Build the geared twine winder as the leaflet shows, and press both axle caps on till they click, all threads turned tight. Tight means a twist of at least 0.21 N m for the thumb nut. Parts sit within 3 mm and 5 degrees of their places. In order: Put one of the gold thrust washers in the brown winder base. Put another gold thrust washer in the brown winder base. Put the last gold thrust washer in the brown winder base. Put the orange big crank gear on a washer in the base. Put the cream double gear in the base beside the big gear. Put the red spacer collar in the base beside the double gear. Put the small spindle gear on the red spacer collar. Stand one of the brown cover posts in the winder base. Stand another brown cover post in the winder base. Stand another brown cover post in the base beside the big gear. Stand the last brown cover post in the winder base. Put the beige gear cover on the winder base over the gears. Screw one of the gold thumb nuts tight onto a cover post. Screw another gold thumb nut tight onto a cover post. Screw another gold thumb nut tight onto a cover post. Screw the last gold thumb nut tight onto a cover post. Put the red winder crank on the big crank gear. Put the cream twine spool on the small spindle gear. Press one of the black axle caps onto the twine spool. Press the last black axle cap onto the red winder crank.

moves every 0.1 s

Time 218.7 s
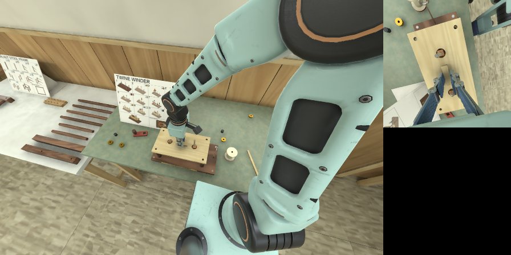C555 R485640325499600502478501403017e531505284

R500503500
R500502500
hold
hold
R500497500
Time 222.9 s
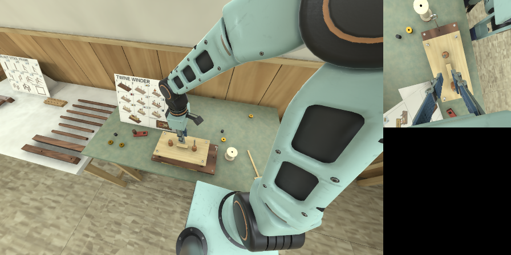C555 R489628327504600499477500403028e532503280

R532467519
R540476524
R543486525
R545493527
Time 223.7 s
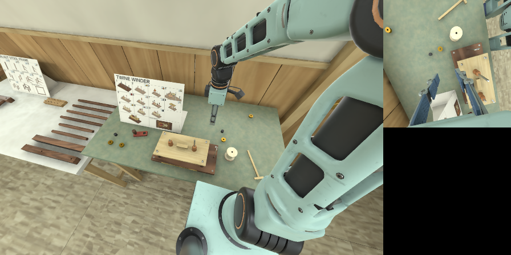C555 R527620349502600498475499403050e542502277

R545510527501501500500
R545512526501501500500
R544514525
R543515525
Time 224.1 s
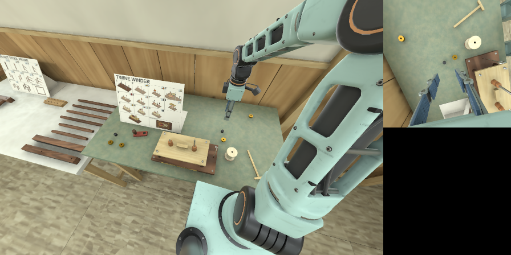C555 R546625361501600499475499403050e550507287

R543516526501501500500
R544517526
R543518525
R542519525
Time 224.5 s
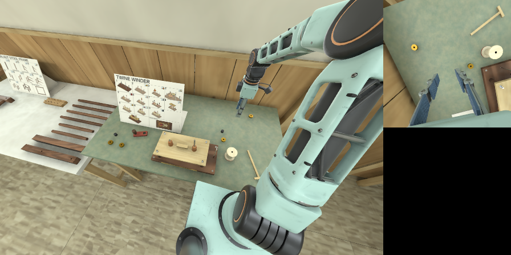C555 R566633372501600499474499404050e560515297

R541521525501501500500
R542522524
R541524524
R539524523502500500500
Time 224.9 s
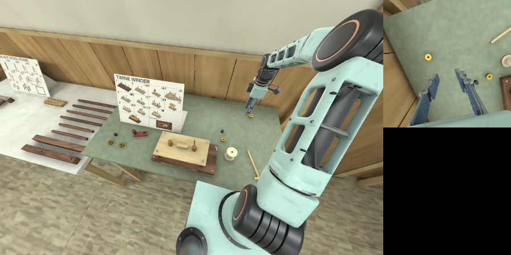C555 R584643383500600499473499404050e569527308

R538526523502501500500
R536528521
R529528518
R522525514
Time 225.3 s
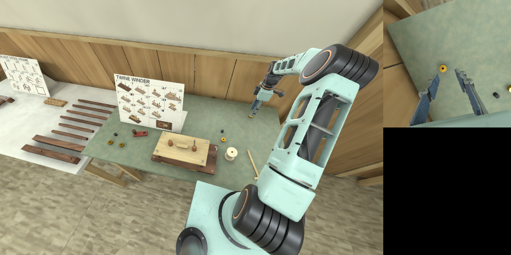C555 R598655391499600499472499404050e578542316

R512518509
R505512504
R501505501501500500500
R500501501
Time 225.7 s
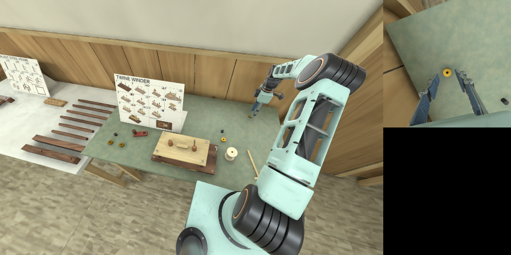C555 R601660393499600500472500404050e580548318

hold
hold
R499504500
R499508500
R499513499
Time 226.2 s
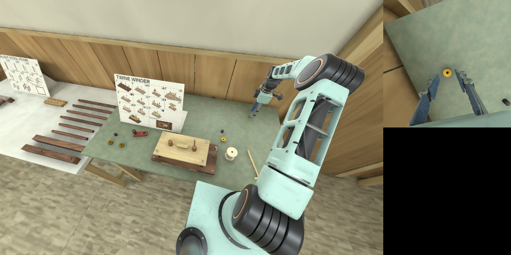C555 R601661393499600500472500404050e580548319

R499515499
R499513500
R500508501
R500504500
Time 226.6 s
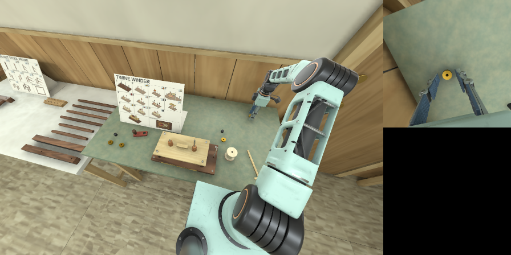C555 R600667393499600500472500404050e581551320

hold
hold
R500500500500500499460
R500501500500500499460
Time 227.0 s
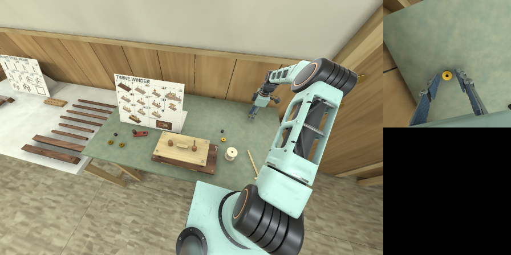C555 R600667393500600500472500404049e580551320

R500500500500500500460
R500500500500500500460
R500500500500500500470
R500500500
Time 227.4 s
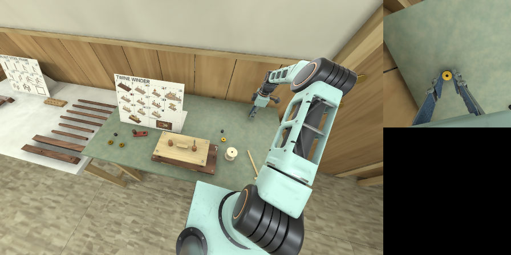C555 R600667393500600500472500404027e580551320

hold
hold
R500495500
R500489500
R500481500
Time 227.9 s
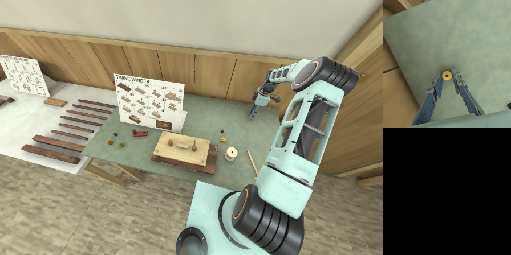C555 R600665393500600500472500404027e580550319

R500478500
R500482500
R500490500
R500495500
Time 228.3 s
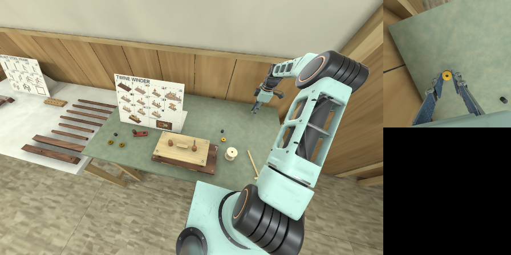C555 R600657393500600500472500404027e579546318

R500498500
hold
hold
B499501500
B496505500
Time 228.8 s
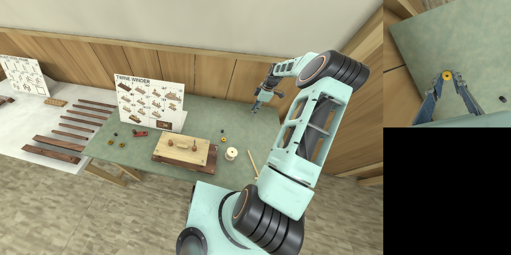C555 R600657393500600500472500404027e579546318

B493509500
B489514500
B486519500
B483523500
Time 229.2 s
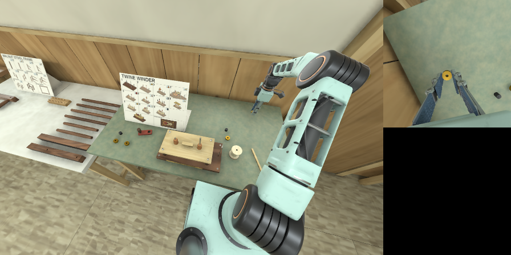C555 R600657393500600500472500404027e581546318

B480526500
B477529500
B475532500
B474534500
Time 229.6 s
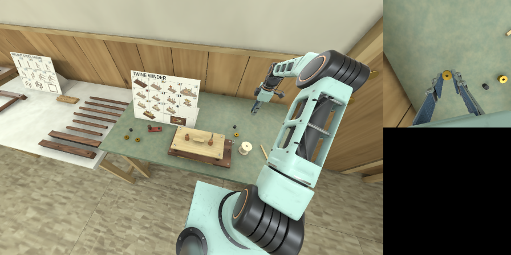C555 R600657393500600500472500404027e581546318

B473536500
B472537500
B471537500
B472536500
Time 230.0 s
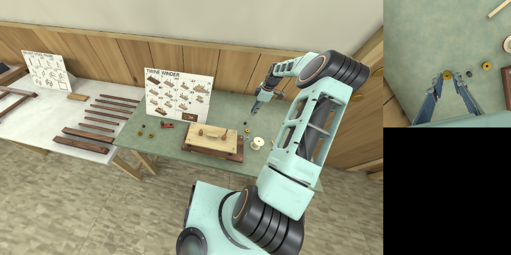C555 R600657393500600500472500404027e582546319

B473535500
B474534500
B475532500
B478528500
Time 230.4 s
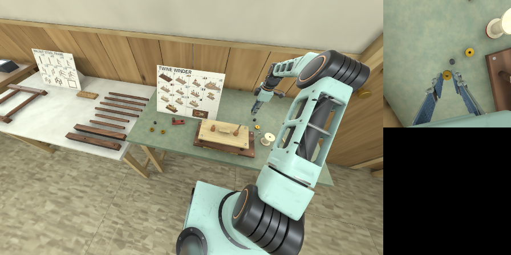C555 R601657393500600500472500404027e581546318

B481525500
B483522500
B486518500
B490513500
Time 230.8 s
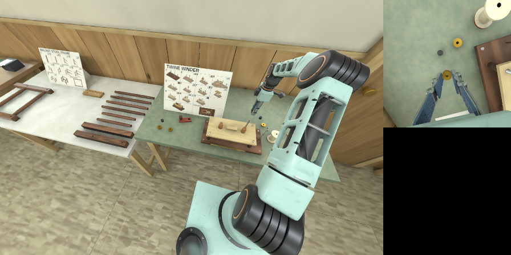C555 R600657393500600500472500404027e580546318

B493509500
hold
hold
hold
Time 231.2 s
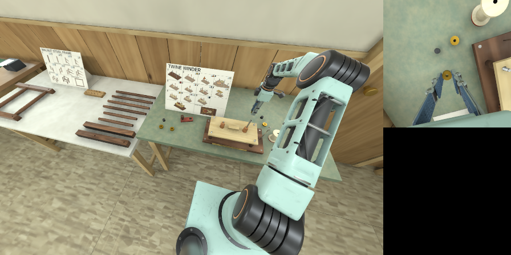C555 R600657393500600500472500404027e579546318

hold
hold
R500495498500496500500
R499489496500490500500
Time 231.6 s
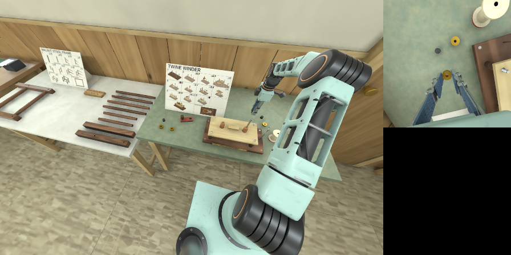C555 R600656392500600500476500403027e579545317

R496482489500480500500
R494477482500469500500
R492477475500463501500
R491478471499460501500
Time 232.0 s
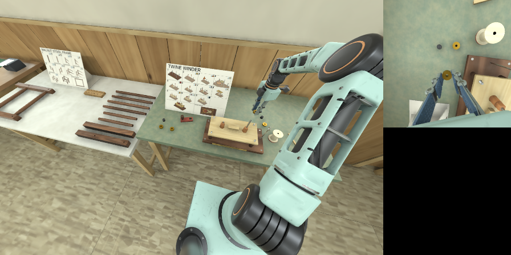C555 R597647384500600501524501403027e581536309

R489480469499459501500
R488481468499458501500
R489484467499459500500
R490488469499462500500
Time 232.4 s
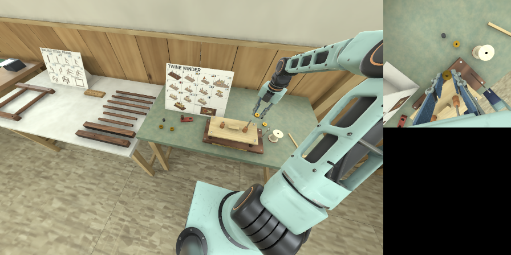C555 R592639370500600501576500435027e582525296

R490493473499467501500
R492498479499475501500
R495503486499486501500
R498506492499495500500
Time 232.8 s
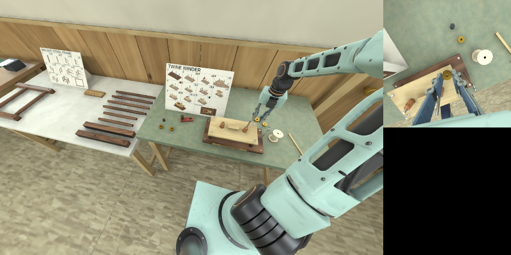C555 R590639361499600500592501462027e583520288

R499506497
hold
R500502500
hold
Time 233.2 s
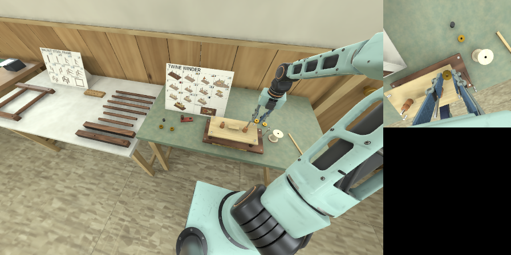C555 R590640361500600499593500462027e583521289

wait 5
R500500501
hold
hold
hold
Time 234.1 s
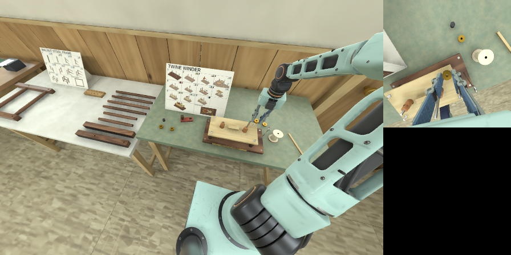C555 R590640361500600499593500462027e583521289

R501501500501500500500
R501504500
R500506500501500500500
R499507500501500500500
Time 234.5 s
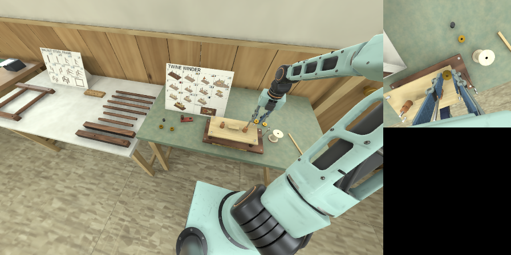C555 R590642361500600501593501462027e584521289

R500507499
R500508499
R500508500
R500506501
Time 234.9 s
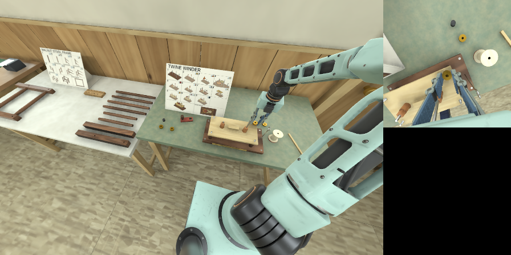C555 R590645361500600501593501462027e585522290

R500503501
hold
hold
R500501501501524500500
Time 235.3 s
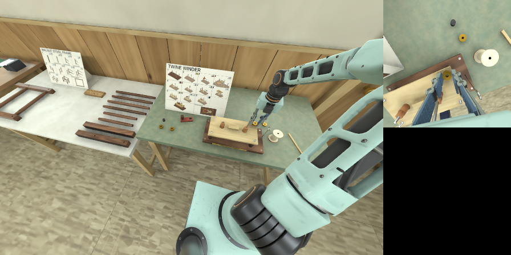C555 R590646361500600501591501458026e585523290

R500501501501548500500
R500501501500557500500
R500501501500558499500
R501501501500558499500
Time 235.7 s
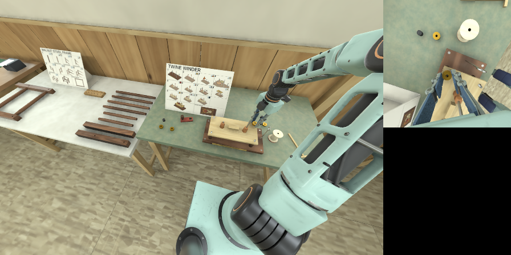C555 R590646361501600501528501404026e577520293

R501501501500558500500
R501501501500557500500
R501501501500558499500
R501501501500557499500
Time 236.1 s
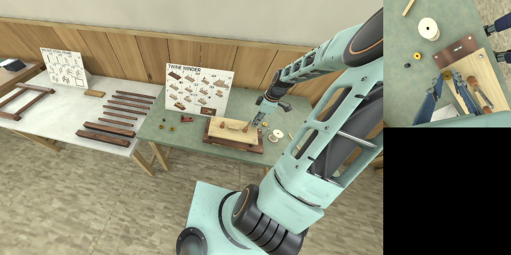C555 R590646361501600500445501417026e570518297

R501501501500557499500
R501501501500557500500
R501501501500558500500
R501501500500558499500
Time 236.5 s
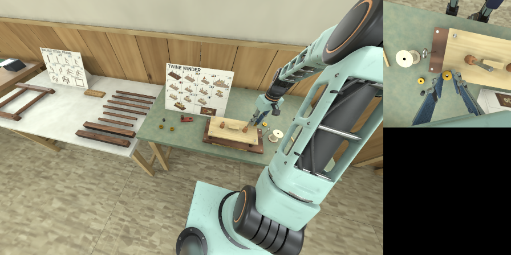C555 R590646361500600499401500488026e564518301

R501501500500557499500
R501501500500557499500
R501501500500557500500
R501501500500557500500
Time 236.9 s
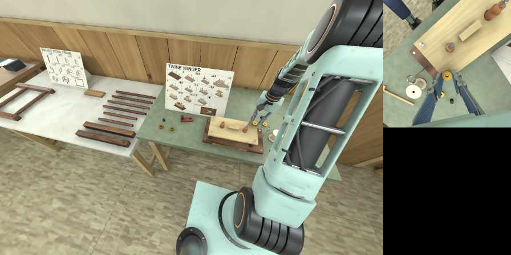C555 R590646361499600499427500569026e558519304

R501501500499557499500
R501501500499556499500
R500501500500556499500
R500501500500558499500
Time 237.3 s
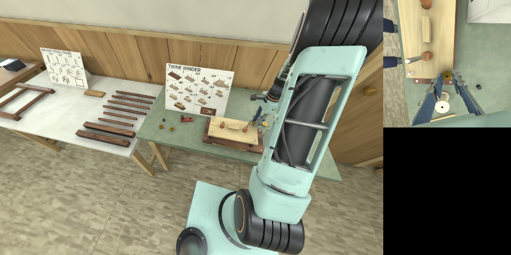C555 R590646361498600499505501600026e551520307

R500501500500557500500
R500501500500556500500
R500501500500556500500
R500501500500557499500
